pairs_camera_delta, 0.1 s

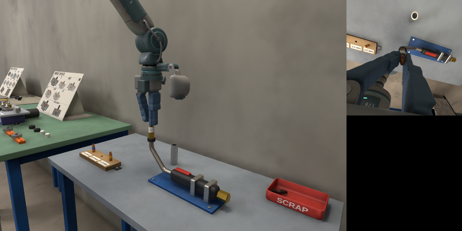R -69 19 714, -1 98 22, 76 15 -63, 9. Camera 369, 2 -97 -22

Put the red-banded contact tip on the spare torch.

position x=+0 y=+1 z=+0 grip=+12
